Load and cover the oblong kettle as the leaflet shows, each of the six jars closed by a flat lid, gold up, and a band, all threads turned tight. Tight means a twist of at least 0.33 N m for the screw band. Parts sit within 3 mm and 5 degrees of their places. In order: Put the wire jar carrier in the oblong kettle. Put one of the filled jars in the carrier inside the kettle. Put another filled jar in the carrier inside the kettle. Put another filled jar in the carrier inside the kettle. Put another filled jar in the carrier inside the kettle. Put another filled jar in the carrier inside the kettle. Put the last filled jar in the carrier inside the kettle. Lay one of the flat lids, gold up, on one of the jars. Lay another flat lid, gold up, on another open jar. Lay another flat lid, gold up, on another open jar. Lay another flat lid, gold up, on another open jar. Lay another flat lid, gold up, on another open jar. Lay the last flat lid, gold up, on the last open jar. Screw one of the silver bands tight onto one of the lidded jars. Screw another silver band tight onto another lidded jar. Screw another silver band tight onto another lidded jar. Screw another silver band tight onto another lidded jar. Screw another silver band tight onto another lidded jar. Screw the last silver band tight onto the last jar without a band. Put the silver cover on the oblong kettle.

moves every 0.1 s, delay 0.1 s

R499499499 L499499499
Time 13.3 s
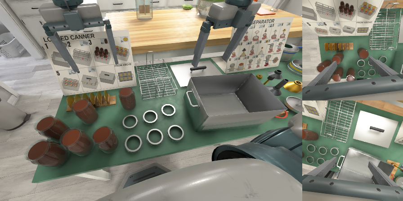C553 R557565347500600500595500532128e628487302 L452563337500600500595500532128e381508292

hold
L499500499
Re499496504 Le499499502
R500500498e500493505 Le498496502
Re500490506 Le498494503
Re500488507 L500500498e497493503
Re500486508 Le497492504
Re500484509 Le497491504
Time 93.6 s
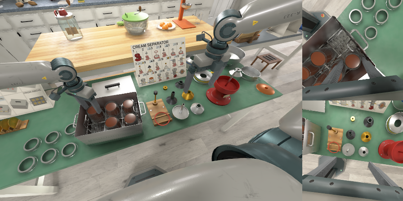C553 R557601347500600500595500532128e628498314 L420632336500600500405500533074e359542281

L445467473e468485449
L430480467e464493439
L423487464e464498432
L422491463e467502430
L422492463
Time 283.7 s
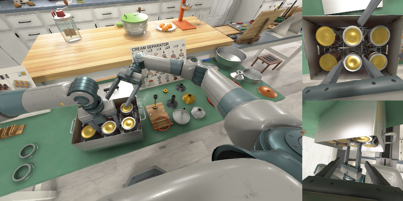C553 R459609331460526412591500459100e563587355 L449634309500600500593500536079e368572288

R499500499500501500500 L498454499500499500500
R493500502502507499500 L480447496501495500500e484462490
R487502505504514498500 L460454491500490500500e465465468
R481502507505520497500 L439471487500485500500
R477503508505523497500 L428485484500483500500
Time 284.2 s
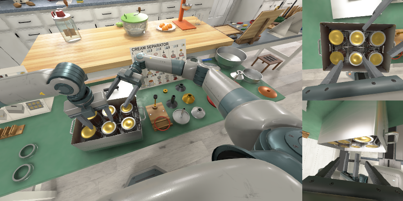C553 R456610331454528416588500452100e565587354 L442619308500600500591500541079e364563286

R476503509503524498500 L422496484500483500500
R476502511502525500500 L420503484500483500511
R477501511500525502500 L420507484499483501500
R477500511499525503500 L420509484499483501500
R478500511497525504500 L421511484500483501500
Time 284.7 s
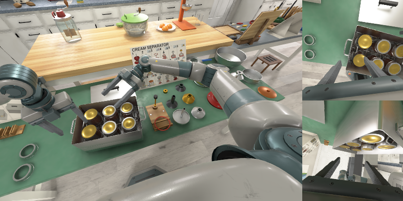C553 R447611335431532435568500427100e575587353 L413619303501600500580499561090e345560257

R479499511496523505500 L421513484500483501500
R485499507497517504500 L421515483500483501500e485496428
R492498504498510503500 L421516484500483501500e490495435
L422518484500483501500e493493440
Re500500501 L422519485500483501500
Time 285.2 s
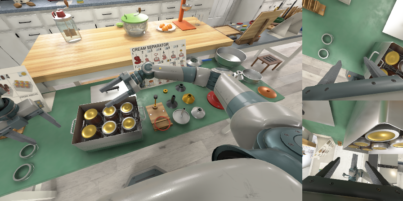C552 R441611339416526453549500413100e580591351 L383624297501600500564500577090e337559228

R501499500 L423521485500483501500
L424523485500483501500
L425527485501483501500
L428532485501483501500
L440539487501485501500
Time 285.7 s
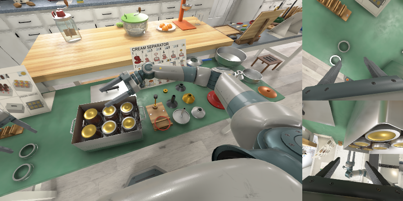C552 R441611339415526453548500412100e581590351 L354633292501600500545500589090e337557210

L454545490500487501500
L472546494
L486541497
L496529499
hold
